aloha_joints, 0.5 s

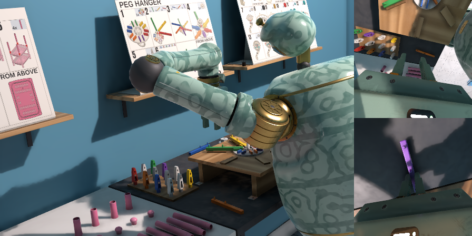R joints 107 72 -106 124 102 -88 -9, 457 -324 23, 11 0 -99, 99 -1 11, 11. L joints 138 36 -95 124 152 -105 29, 394 115 233, 1 0 -100, -100 2 -1, 36. Torso joints 185. Base. Camera -502 1168 610, 68 -69 -24, -72 -69 -9
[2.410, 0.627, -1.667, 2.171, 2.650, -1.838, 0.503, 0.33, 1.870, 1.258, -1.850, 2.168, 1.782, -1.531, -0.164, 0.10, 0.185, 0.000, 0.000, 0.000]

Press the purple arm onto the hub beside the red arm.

[2.410, 0.627, -1.667, 2.171, 2.650, -1.838, 0.503, 0.33, 2.002, 1.262, -1.737, 2.315, 2.097, -1.774, -0.605, 0.00, 0.186, 0.000, 0.000, 0.000]
